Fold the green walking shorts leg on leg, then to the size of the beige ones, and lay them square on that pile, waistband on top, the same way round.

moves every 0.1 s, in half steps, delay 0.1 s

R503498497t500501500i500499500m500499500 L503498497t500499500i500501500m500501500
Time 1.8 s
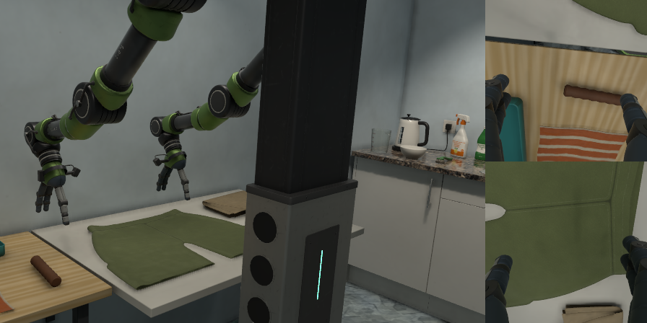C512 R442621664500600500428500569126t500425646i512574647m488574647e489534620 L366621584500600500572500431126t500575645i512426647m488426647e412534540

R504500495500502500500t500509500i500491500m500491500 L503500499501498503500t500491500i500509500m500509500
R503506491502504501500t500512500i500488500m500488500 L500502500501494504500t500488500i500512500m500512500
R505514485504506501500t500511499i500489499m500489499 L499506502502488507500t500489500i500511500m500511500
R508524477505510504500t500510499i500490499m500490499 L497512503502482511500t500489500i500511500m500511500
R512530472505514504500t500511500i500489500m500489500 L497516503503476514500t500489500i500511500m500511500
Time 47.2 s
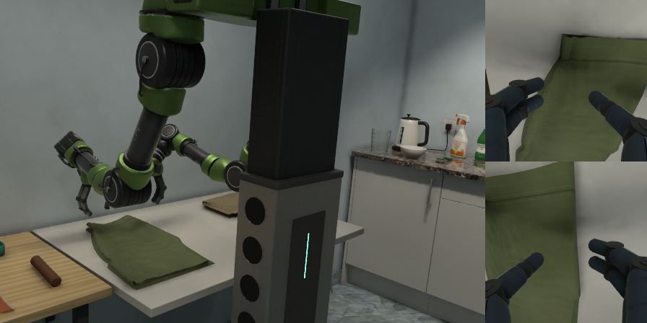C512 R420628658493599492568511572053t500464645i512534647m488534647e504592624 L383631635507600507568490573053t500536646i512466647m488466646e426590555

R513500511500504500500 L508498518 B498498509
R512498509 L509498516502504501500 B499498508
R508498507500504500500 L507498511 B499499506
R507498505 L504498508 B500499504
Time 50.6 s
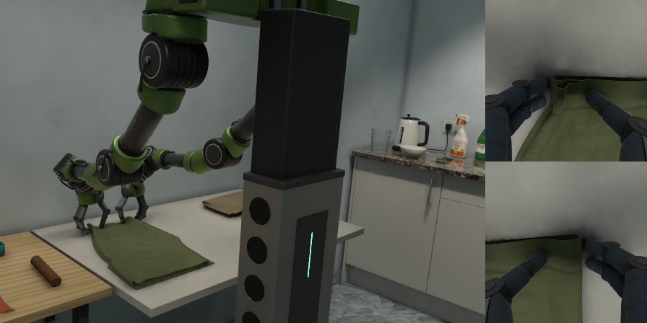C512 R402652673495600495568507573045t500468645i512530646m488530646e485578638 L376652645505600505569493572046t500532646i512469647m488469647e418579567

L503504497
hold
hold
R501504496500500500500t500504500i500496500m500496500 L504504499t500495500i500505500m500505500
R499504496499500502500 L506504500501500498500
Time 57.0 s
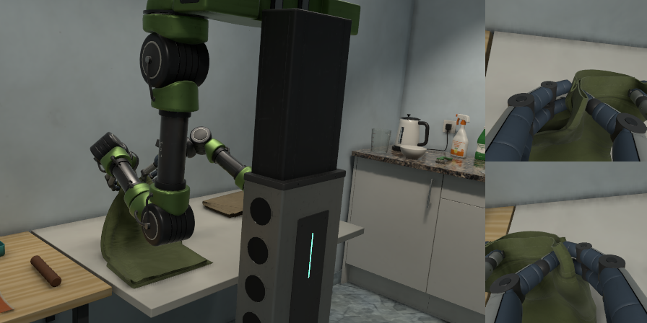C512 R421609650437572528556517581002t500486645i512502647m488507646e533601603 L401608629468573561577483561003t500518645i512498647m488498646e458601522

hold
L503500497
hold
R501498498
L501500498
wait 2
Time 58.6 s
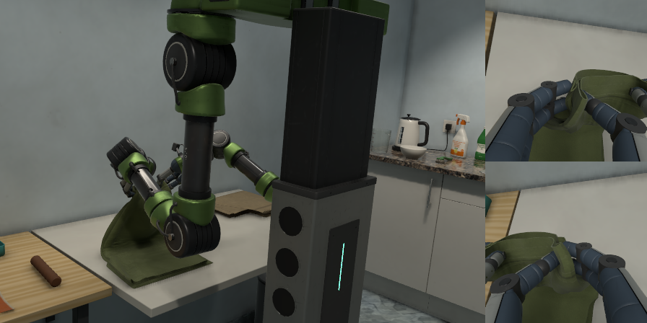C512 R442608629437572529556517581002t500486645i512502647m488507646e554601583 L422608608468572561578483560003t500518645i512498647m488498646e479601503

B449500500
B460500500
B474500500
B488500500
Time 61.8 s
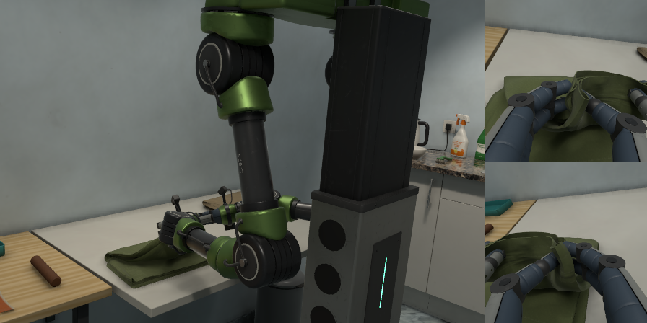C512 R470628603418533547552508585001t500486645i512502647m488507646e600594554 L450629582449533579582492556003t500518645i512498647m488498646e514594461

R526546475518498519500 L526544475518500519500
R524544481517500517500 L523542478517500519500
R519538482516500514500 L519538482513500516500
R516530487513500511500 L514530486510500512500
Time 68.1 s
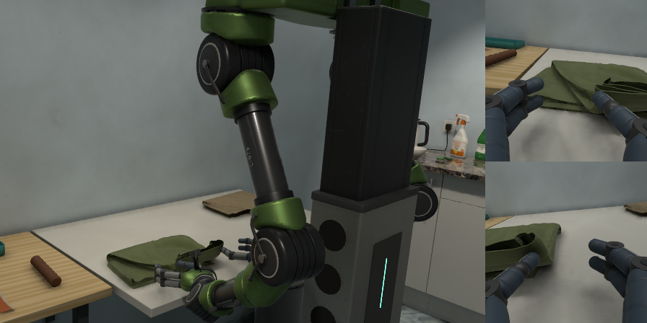C512 R499645599427507568568500573059t500459646i512535647m488535647e617587559 L456644553428507569569500572058t500541646i512466647m488465647e521586447

Rt500510499 Lt500491500
Lt500490499
R503500503t500504499i500506500m500506500 L496500499t500496499i500493500m500494500
R509498510498502499500 L490500492499496497500
R517496519497502497500t500504499 L484498486497490497500t500497499
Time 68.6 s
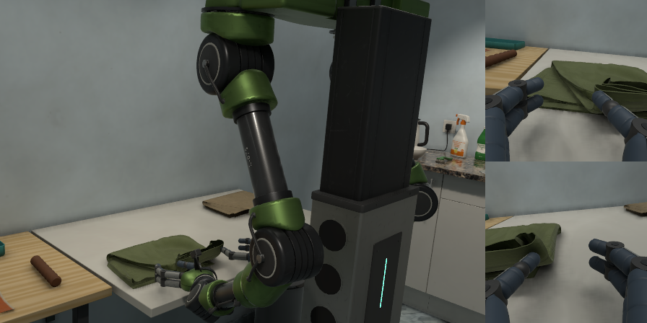C512 R499645599427507568568500573060t500459646i512536647m488536647e617587559 L456644553428507569569500572059t500540646i512465647m488464647e521586447

R524492528496504494500 L475494476493484495500
R526490535493506491500 L468488471490480492500
R517482534486504486500t500514499i500501500 L460482475485480488500t500486500m500499500
R505474532482502481500t500521499 L455472484481484482500t500478500
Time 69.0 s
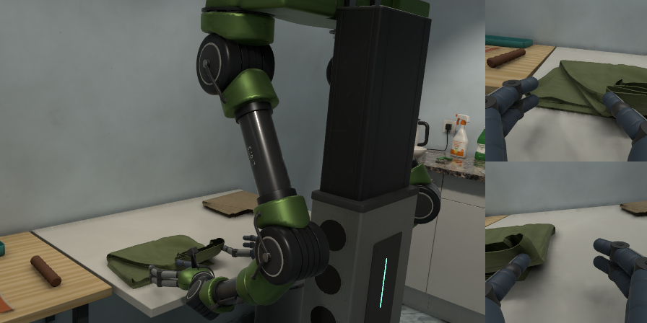C512 R502643602428510569569499572078t500445645i512540647m488540647e616585547 L453643551424510564564501577079t500556645i512459647m488460647e524585446

R491466535478500477500t500529500 L451462495478488479500t500470500
R478456537477498477500t500509500 L449454507476492478500t500490500
R469456538475498476500t500496501 L451452518477496477500t500504500
R465458538475496474500t500493501 L451456525475498474500t500508501
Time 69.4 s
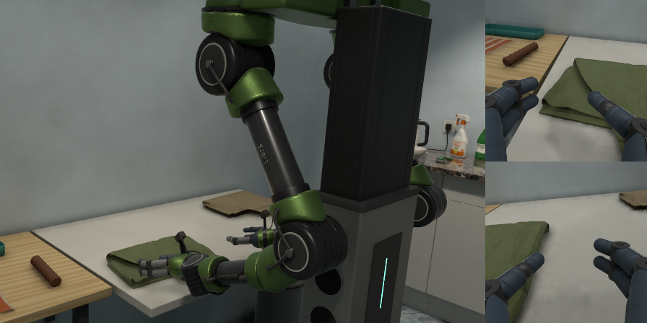C512 R500637609431529566569500572059t500465645i512541647m488540647e609584534 L444637550422529555558504581058t500535645i512459647m488459647e533583451

R460462534473496475500t500495501 L456462529476502472500
R457468531473496475500t500497500 L459470530477504470500
R453472523473496475500 L461474531479506469500
R451474518473496475500 L463476531480506467500
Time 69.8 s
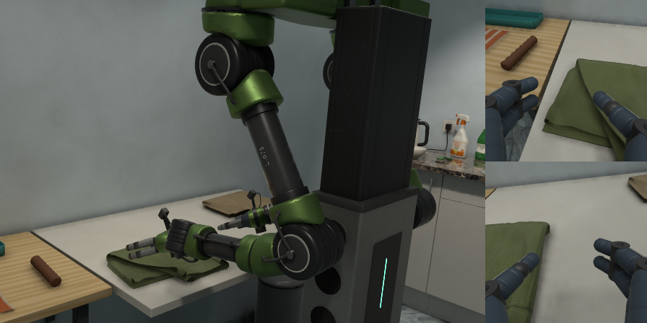C512 R493630614435549558567501574065t500458645i512541647m488540647e602589538 L436630555429549551561506579065t500542646i512459647m488459647e529588459

R446476514470494476500 L462476533480508467500
R443478511470494476500 L462478533479508469500
R441482510472494477500 L462482533479508469500
R442484509472496477500 L463486531479508469500
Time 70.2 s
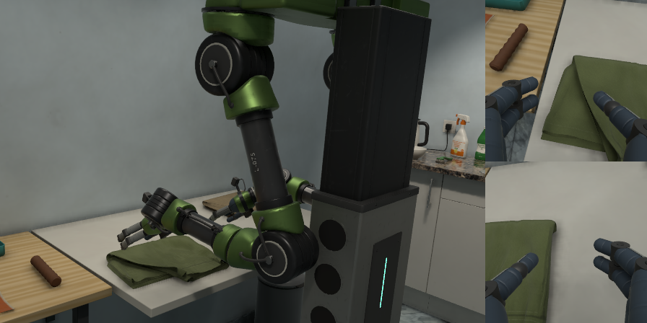C512 R485627617441565547565504576066t500458645i512541647m488540647e594595547 L431627560441565547564503576065t500542646i512459647m488459647e521594468

R443490509472496477500 L465490532479508469500
R447492511472496477500 L468492531482508468500
R451496512473496475500 L469496531482506468500
R451500512473498475500 L469498533482504468500
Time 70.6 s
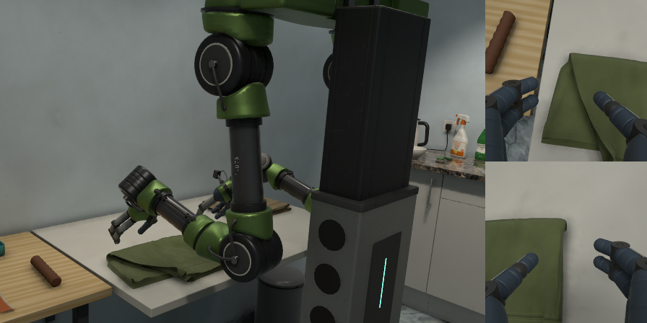C512 R475625618450580534564508576066t500458645i512541647m488540647e580600560 L425625566457580541568500573065t500542646i512459647m488459647e505600481

R451502512473498475500 L471502534482504468500
R451504512473498475500 L472504535482504468500
R455506511473498475500 L475508533482504468500
R455510511475500476500 L475510533482504468500
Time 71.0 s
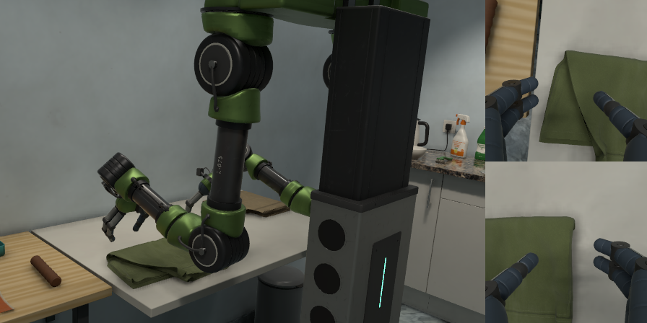C512 R466626620463591518565511576066t500458645i512541647m488540647e564601573 L420626572475591532570494571065t500542646i512459647m488459647e488601493

R458512510474500478500 L478512532482504468500
R461516509474500478500 L481514529484504469500
R468520507476498478500 L484518526483502470500
R473526505478498479500 L488524521484500473500
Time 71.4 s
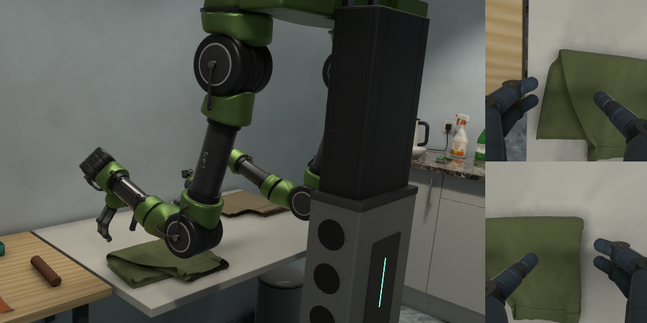C512 R458629622477597503566514574066t500458645i512541647m488540647e550598583 L416629577494598521570489571065t500542646i512459647m488459647e474598503

R480526503483500483500 L492526516486500480500
R487526502488500487500 L497526509488500485500
R494518500493500491500 L498518506
L501510503497500497500
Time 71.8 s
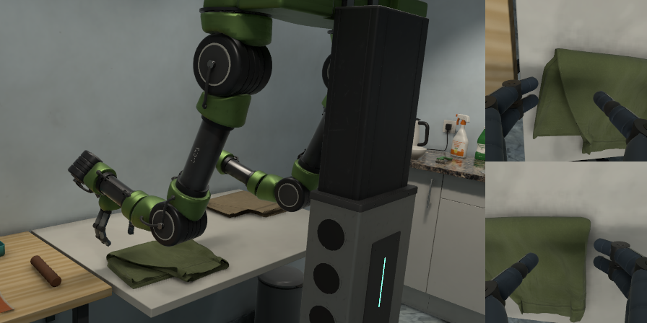C512 R454634623488599491568515572066t500458645i512541647m488540647e542595590 L414634581508599512568485572065t500542646i512459647m488459647e466595510

hold
hold
L501498498
hold
hold
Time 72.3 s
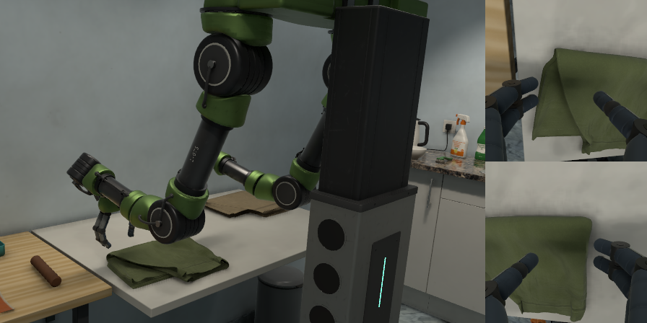C512 R454635623490599489568514572066t500458645i512541647m488540647e540594590 L414635581510599511568485572065t500542646i512459647m488459647e465594511

R501502503 L500500500
R501504504 L497504503
R500508506 L494510506
R500512506 L491514507
R499518508 L491518507
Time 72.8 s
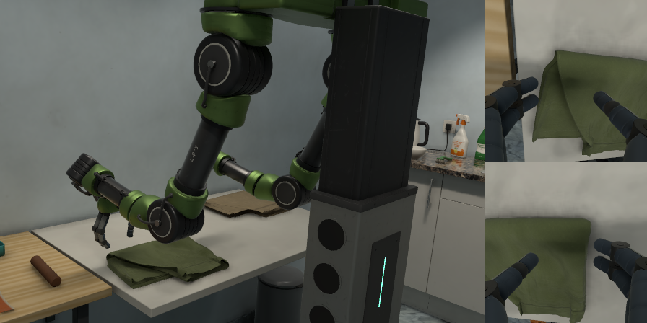C512 R454636624490599489568514572066t500458645i512541647m488540647e540594591 L413636582510599511568485572065t500542646i512459647m488459647e464594511

R497520508 L488518509
R497522508 L489520507499500502500
R498522506 L491522507
R498524506 L494524504
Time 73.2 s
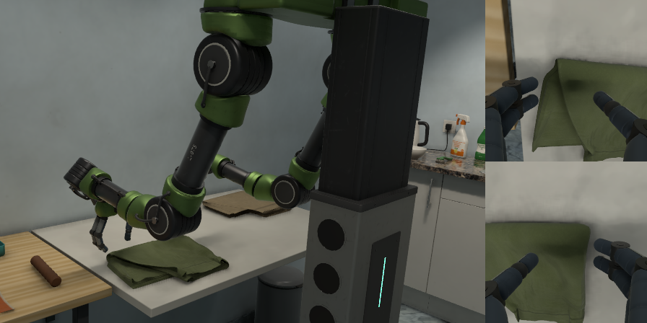C512 R453640625490599489568515572066t500458645i512541647m488540647e540594592 L411639583510599511568486572065t500542646i512459647m488459647e462593512

R499524504 L497526503
R499526502503500499500 L499526504
R502526501 L499526502
R500526500 L499526502
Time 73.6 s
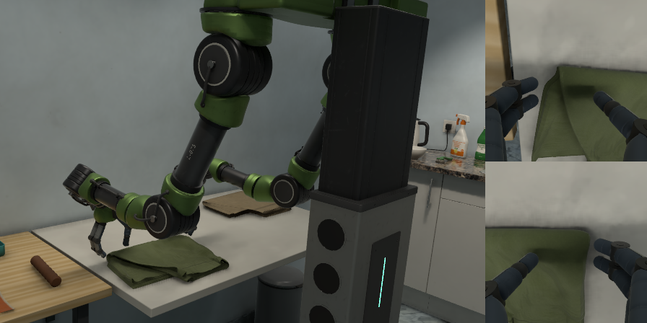C512 R453644626490599490568514572066t500458645i512541647m488540647e539594592 L410644584510599510568486572065t500542646i512459647m488459647e461593513

R500526500 L500526500
R500524500 L500524500
R503522499 L500520500
R503516499 L501516498
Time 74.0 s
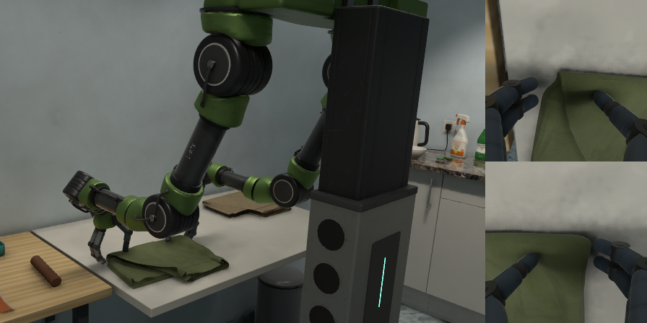C512 R452649626491599490568513572066t500458645i512541647m488540647e539593592 L410649584510599510568486572065t500542646i512459647m488459647e461592513

R503512499 L503510499
L503506499
hold
Rm500501500
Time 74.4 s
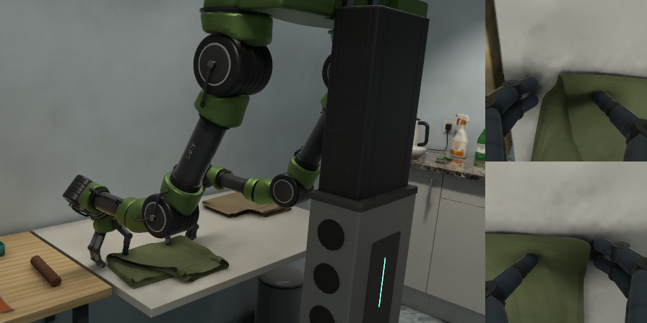C512 R452652626491599490568513572066t500458645i512541647m488540647e539593592 L409652584509599510568486572066t500542646i512459647m488459647e461592514

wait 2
R501502498499500502500t500505500i500495500m500495500 L504502501t500495500i500505500m500505500
R498502495 L506502502501500498500
R498502495497500503500t500505500i500495500m500495500 L507500505503500497500t500495500i500505500m500505500
R496502492t500505500i500495500m500495500 L507500505t500495500i500505500m500505500
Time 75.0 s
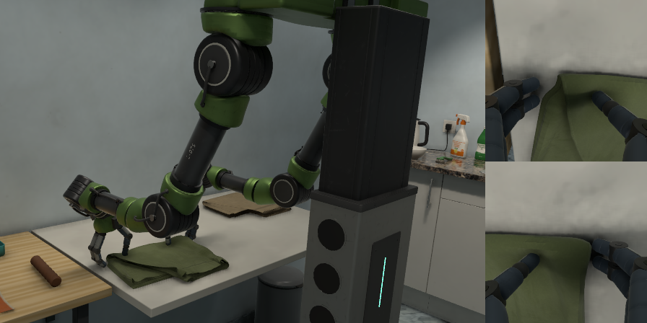C512 R452652626490599490568514572061t500460645i512538647m488538647e539593592 L410652585509599510568486572060t500539646i512462647m488462646e461592514

R498502495497500503500t500505500i500495500m500495500 L507500505503500497500t500495500i500505500m500505500
R496502492497500503500t500505500i500495500m500495500 L507500505503500497500t500495500i500505500m500505500
R496502492497500503500t500505500i500495500m500495500 L507500505503500497500t500494500i500505500m500505500
R496502492495500502500t500505500i500495500m500495500 L507500505503500497500t500494500i500505500m500505500
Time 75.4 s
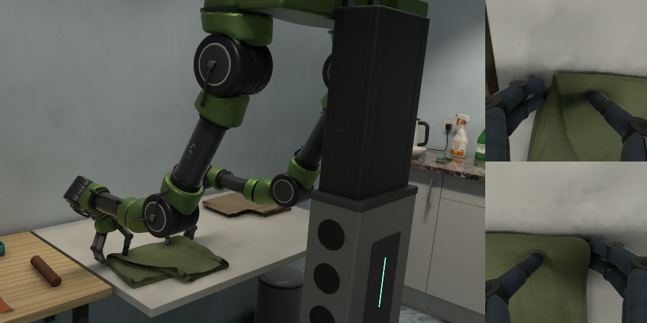C512 R451652625489599489567516572052t500464645i512534646m488533647e539593592 L411652586511599512568484572050t500534646i512467646m488467646e461592514

R496502494494500504500t500505500i500495500m500495500 L505500504504500495500t500494500i500505500m500505500
R498502495494500504500t500505500i500495500m500495500 L505500504506500496500t500494499i500505500m500505500
R498502495496500505500t500505500i500495500m500495500 L505500504506500496500t500494499i500505500m500505500
R498502493494500504500t500505500m500495500 L508500503506500496500t500494500i500505500m500505500
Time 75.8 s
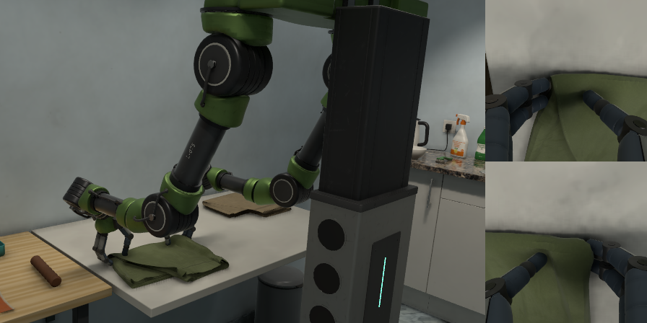C512 R450652624486598486567520572042t500470646i512530646m488527647e539593593 L412652587514598515567480571037t500527646i512474646m488472647e461592514

R496502492494500506500t500505500i500496500m500495500 L508500503506500494500i500505500m500505500
R496502492493500508500t500505500i500496500m500495500 L505500504506500494500t500495500i500505500m500505500
R498502495493500508500t500505500i500496501m500495500 L505500504506500494500t500494500i500505500m500505500
R498502495491500507500t500506500i500496501m500494500 L505500504509500493500t500494500i500505500m500505500
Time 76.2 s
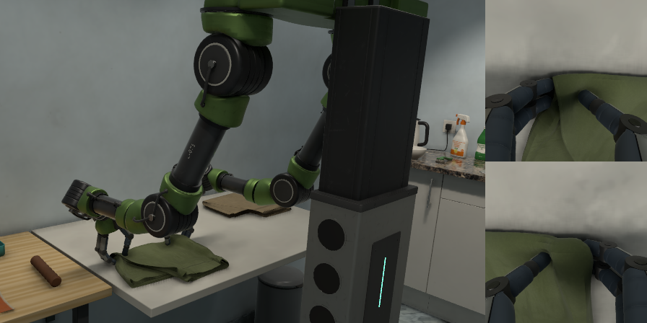C512 R450652623483597483566524571034t500473646i512527646m488522647e539593593 L412652587517597518567475570028t500523646i512478647m488477646e460592514

R498502493488500509500t500506500i500496501m500494500 L505500504510500491500t500494500i500505500m500505500
R496502492488500510500t500506499i500495500m500494499 L505500504512500490500t500494500i500506500m500505500
R498504493484500513500t500507499i500495500m500493499 L505502504513500488500t500493499i500506499m500505500
R498504495484500513500i500495500 L506502502516500487500t500493499i500506499m500505500
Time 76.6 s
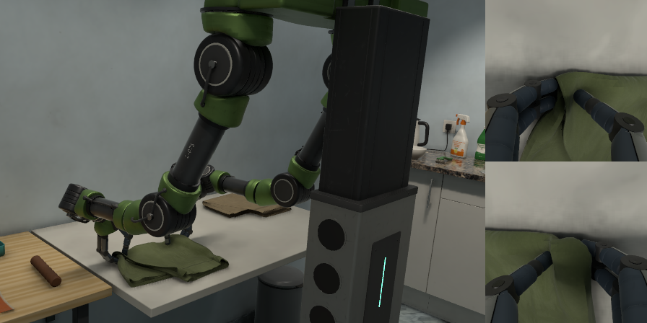C512 R449651623478595477565531569025t500478646i512523647m488517647e539593593 L413652588522595523565468569018t500517646i512482647m488481647e459592513

R499504496488500510500t500503500i500495500m500494500 Lt500493499i500506500m500505500
Rt500500499i500495500 Lt500498499m500506500
Ri500495500m500494499 Li500507500m500506500
Ri500495500m500493499 Li500508499m500501499
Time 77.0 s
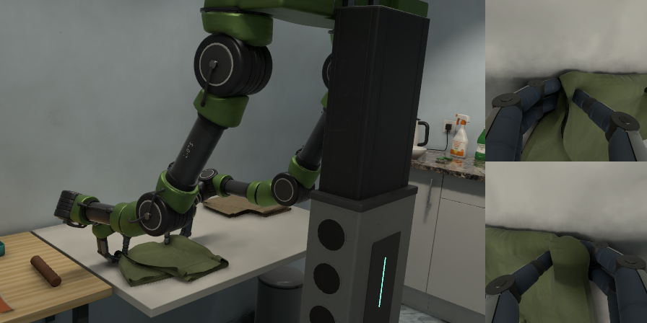C512 R448652622472592471563540567020t500479646i512518647m488513647e540593594 L414652589527592530563460566013t500515647i512485648m488484647e458591513

Rt500501499i500495500 Li500508499
Rt500501500i500495500m500493499 Lt500497499i500509498
Rt500501500i500494500m500493499 Lt500493497i500508497m500505498
Rt500501500i500494500m500493499 Lt500481491i500516492m500515495
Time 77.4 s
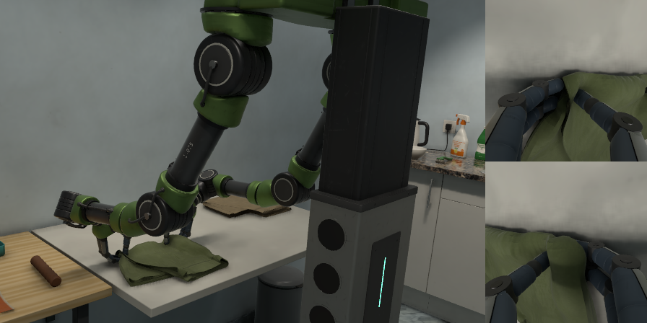C512 R448652622472591470563541566019t500476646i512515647m488510648e540593595 L414652589527591530563460566013t500517646i512489648m488484647e458591513

Ri500494499m500493499 Lt500471484i500524487m500523490
Ri500493499m500492499 Lt500470482i500526485m500524488
Ri500493499 Lt500473484m500522489
Rt500503499i500493499 Lt500474485i500524487
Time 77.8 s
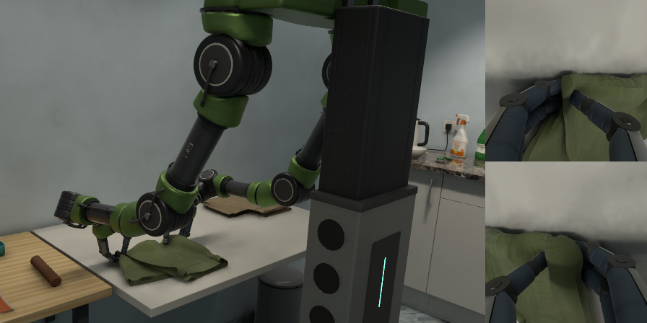C512 R448652622472591470563541566018t500474646i512511648m488506648e540593594 L414652589528591529563460566003t500511643i512492647m488489645e458591513

Rt500503499i500492499 Lm500521490
Rt500503499i500492499
Rt500503499i500492498
Rt500515495i500489494m500488494
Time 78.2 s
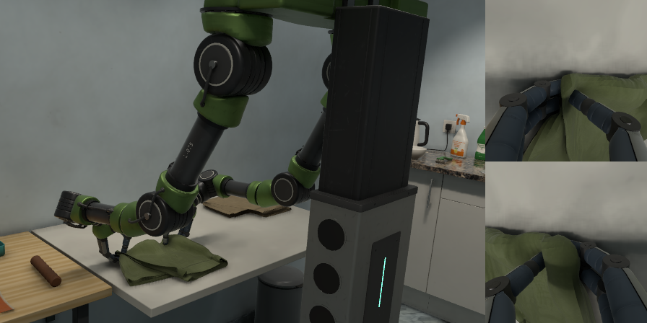C512 R448652622472591470563541566016t500472646i512507648m488504648e540593594 L414652589528592529563460566003t500510643i512492647m488489645e458591513

Rt500527489i500481489m500479488
Rt500534484i500476485m500475484
Ri500480488
Rt500529486
hold
